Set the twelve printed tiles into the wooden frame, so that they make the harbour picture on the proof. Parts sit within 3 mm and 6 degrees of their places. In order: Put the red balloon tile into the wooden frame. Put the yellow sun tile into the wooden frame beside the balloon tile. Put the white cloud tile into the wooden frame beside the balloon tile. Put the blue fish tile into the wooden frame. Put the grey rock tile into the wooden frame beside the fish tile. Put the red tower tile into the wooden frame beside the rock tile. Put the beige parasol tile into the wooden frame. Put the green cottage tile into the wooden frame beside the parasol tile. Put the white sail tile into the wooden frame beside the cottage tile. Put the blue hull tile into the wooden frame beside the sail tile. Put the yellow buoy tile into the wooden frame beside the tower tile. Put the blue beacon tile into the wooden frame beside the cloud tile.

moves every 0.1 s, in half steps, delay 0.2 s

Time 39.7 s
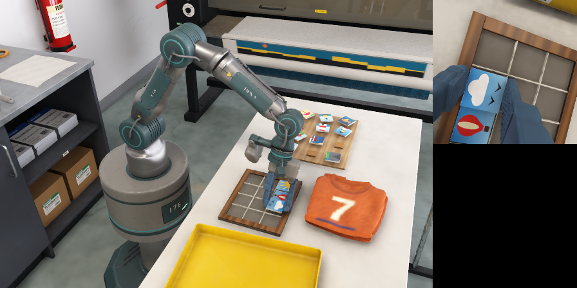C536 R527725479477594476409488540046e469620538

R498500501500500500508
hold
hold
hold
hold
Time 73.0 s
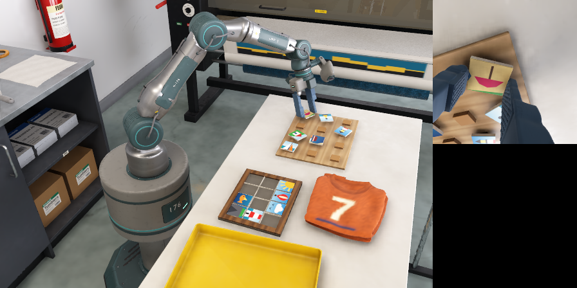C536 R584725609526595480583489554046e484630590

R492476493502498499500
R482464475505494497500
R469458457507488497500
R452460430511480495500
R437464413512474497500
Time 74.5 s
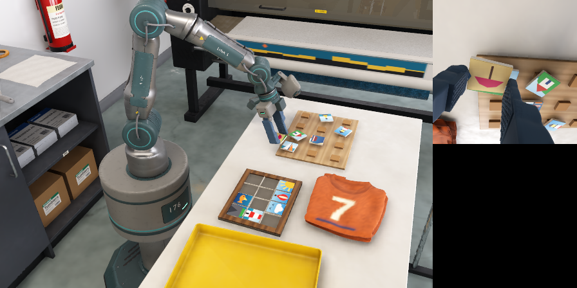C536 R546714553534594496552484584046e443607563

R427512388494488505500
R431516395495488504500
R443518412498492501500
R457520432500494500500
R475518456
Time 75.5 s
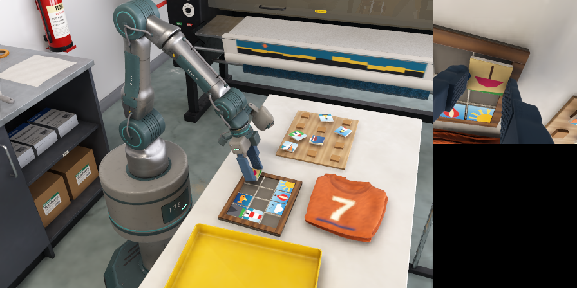C536 R523722517533594497540489591046e434606558

hold
hold
R499498503
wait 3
R502508499
R504516500
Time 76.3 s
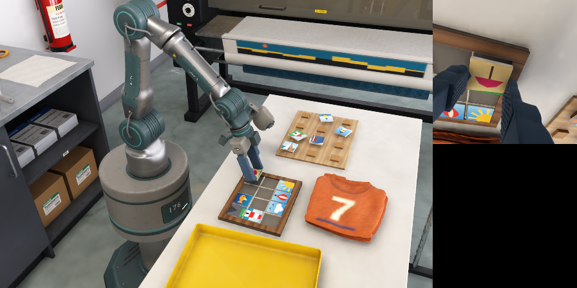C536 R523722517533594497540489591046e434606558

R506520499
R504516500500498500500
hold
R498504501500500500510
R498500501500500500508
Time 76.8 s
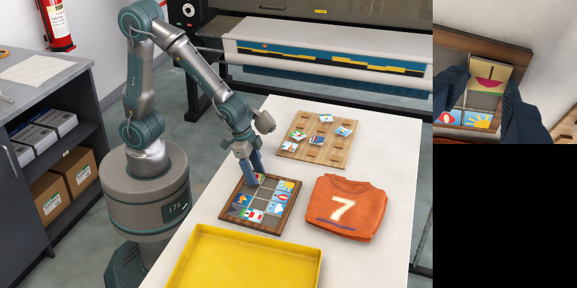C536 R525726517533595497539489591046e438607556

hold
hold
hold
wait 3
R499490503
R503480507500502500500
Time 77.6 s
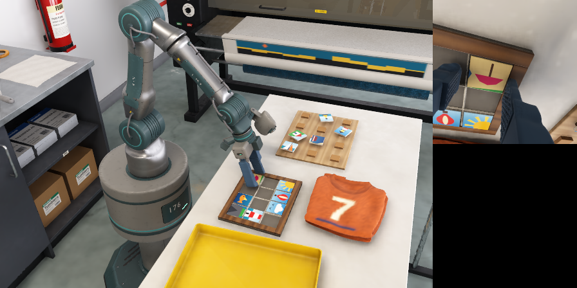C536 R525726517532595497539489591054e438607556

R512468521500504500500
R524462537498508501500
R541462558498512501500
R553466575500514500500
R562472586502518499500
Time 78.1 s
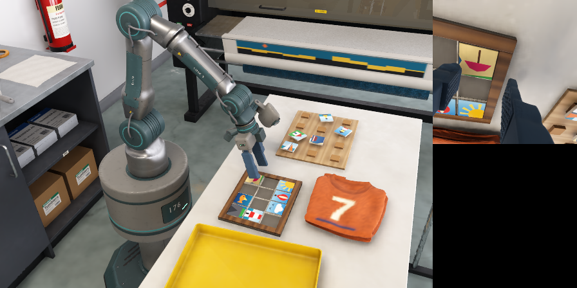C536 R527721521532595496542489590054e436607558

R566478593504520498500
R570484597505522497500
R571488599507524497500
R570492597507524497500
R570496597505526497500
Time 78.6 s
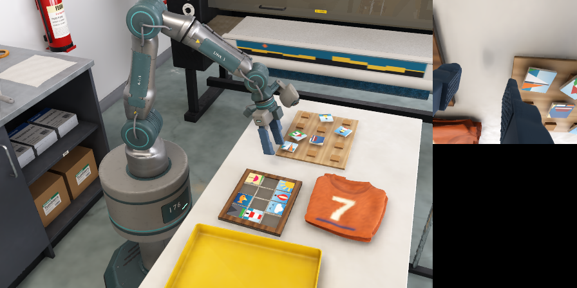C536 R545715544531595492558488581054e441607561

R568500594502528499500
R566504588500528500500
R555506574497524499500
R542510556497520499500
R527510534497512499500
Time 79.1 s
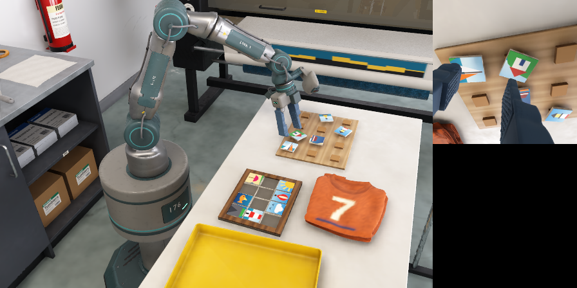C536 R561715566529595487574487566054e458612568

R517510518497506499500
R505506506
hold
R497498499
hold
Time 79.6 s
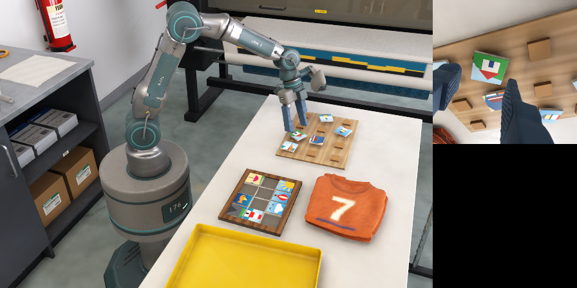C536 R569718574527594481580489559054e467616572

hold
R501512497
R504524494
R506532493
R505526496
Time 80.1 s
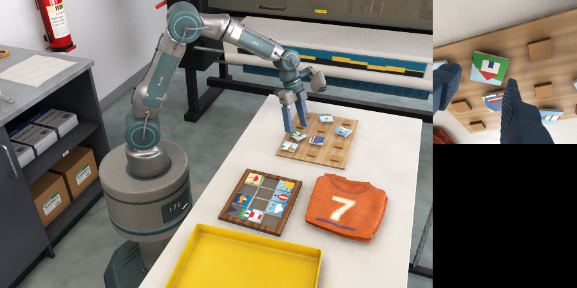C536 R569720574527594481580489559054e467616572

R498516496
R496508495500502500489
hold
R497500499
hold
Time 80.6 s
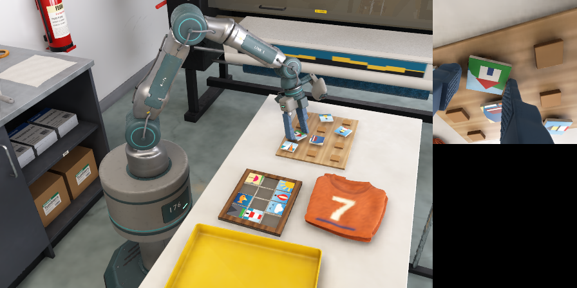C536 R570725573527595481580489558054e470618572

hold
hold
R497496499502498499496
R496488495
R491478491502498499500
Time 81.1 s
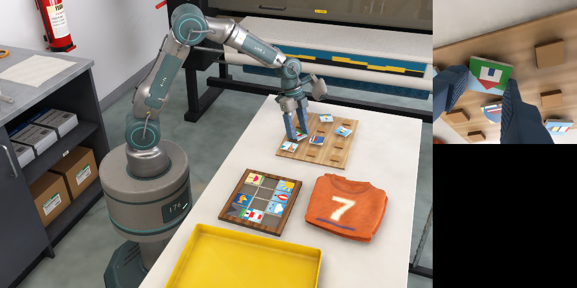C536 R570725573527595481581489558046e471618572

R480468472502492499500
R467462449504484498500
R452464421505478497500
R443472403504474498500
R435482389500470500500
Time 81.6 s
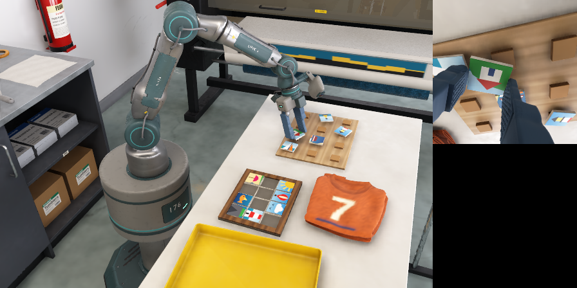C536 R566719566529595486575487564046e464614569

R431488382496470502500
R428494379495472503500
R430500380493472503500
R432508384493474503500
R437512390495476503500
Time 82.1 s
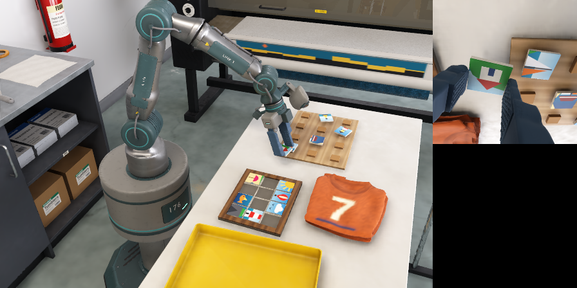C536 R551716540532594493559486580046e448609560

R448514409498482501500
R460516430500486500500
R477516456498490501500
R488514475498494501500
R496508491
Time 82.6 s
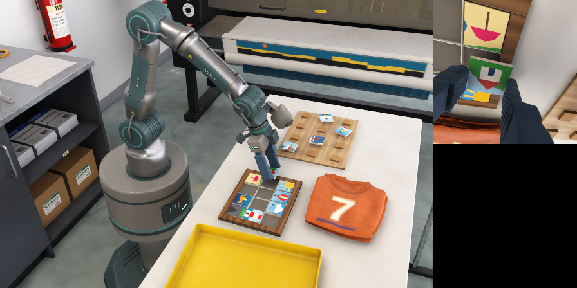C536 R537720516533594497543488590046e444608554

hold
hold
hold
R498508501
R500516500
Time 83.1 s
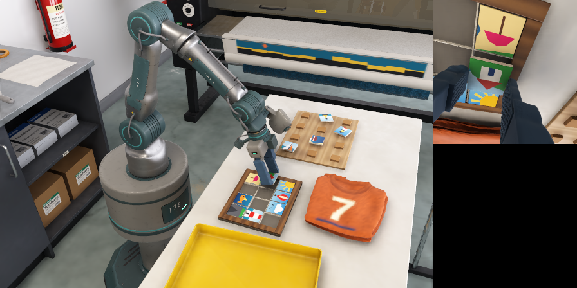C536 R535722512532595497540489591046e445609553

R503520501
R503516501
R501510502
R500504500500498500510
R500498500500498500508
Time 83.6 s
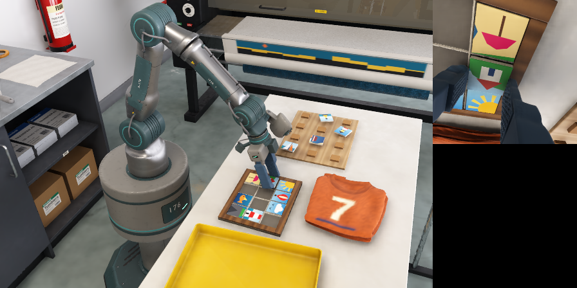C536 R536726512532595497540489591046e447609551

hold
hold
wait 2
R500488504
R501478511499502498500
R508468527
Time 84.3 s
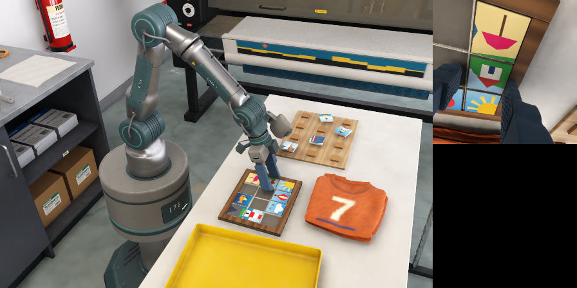C536 R536726512532595498540489591054e448610551

R515464546497502499500
R529462570496504497500
R537464593496506495500
R542472608497506495500
R545480614499506494500
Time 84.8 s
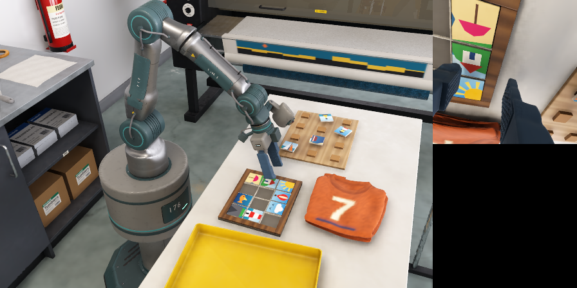C536 R540719521533594495541490590054e444608556

R547488613502508495500
R546494607502508495500
R538502590503506496500
R531506571503506496500
R519510546501504497500
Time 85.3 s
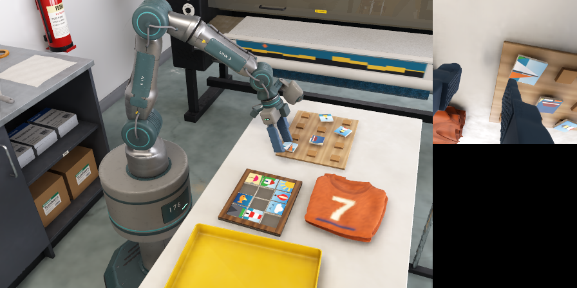C536 R552715548536593491547490588054e446608562

R512510525
hold
hold
hold
R498498501
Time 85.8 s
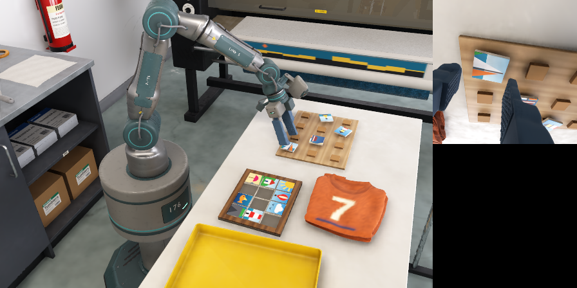C536 R557718559537592490550489586054e451609565

R498498501
R500506500
R504518498
R507530497
R507530497
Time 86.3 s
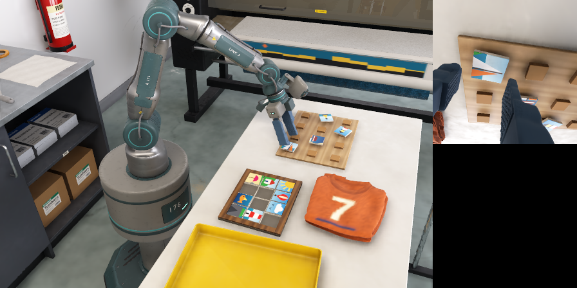C536 R557718559538592491549489586054e451610565

R503522496
R500512496
R498506496499500498489
hold
hold
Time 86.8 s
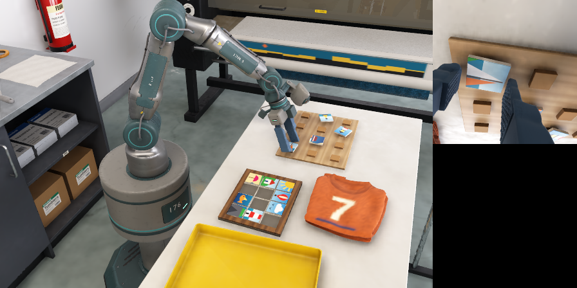C536 R559724558537592491549489586054e456611565

hold
hold
hold
R496492497500502500496
R495482494501504502500
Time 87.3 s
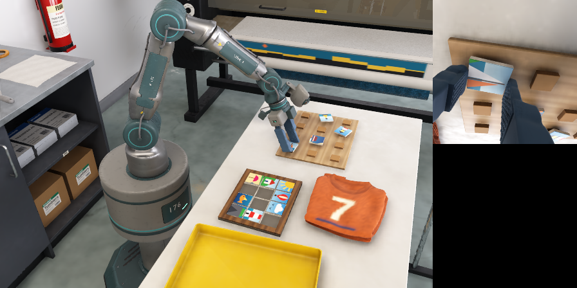C536 R559725558538592490549489586047e457611565

R489472481503512501500
R482466462504522500500
R473466438504538500500
R464470415507552501500
R459478400509562500500
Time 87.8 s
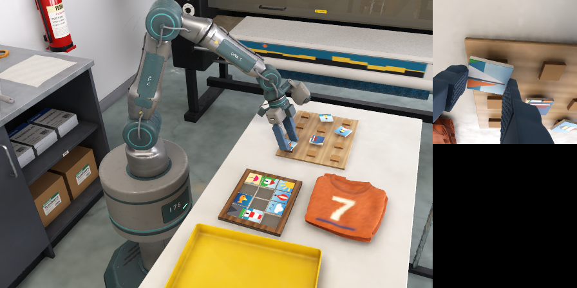C536 R557720553536592488559487580047e453610564

R455484391508568498500
R452490390505570497500
R453494392502570499500
R453498392501570502500
R454502393499570503500
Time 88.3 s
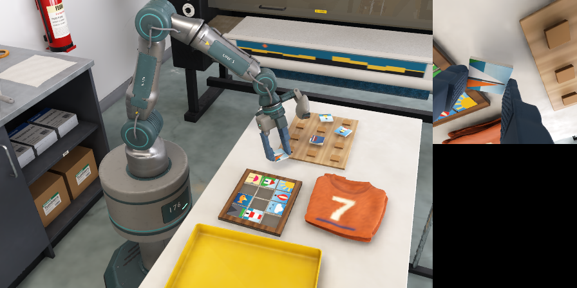C536 R546716528528594478591481536047e448609560

R456506397495568504500
R457510403493564508500
R462512414490556511500
R467514429490546511500
R476512449491532509500
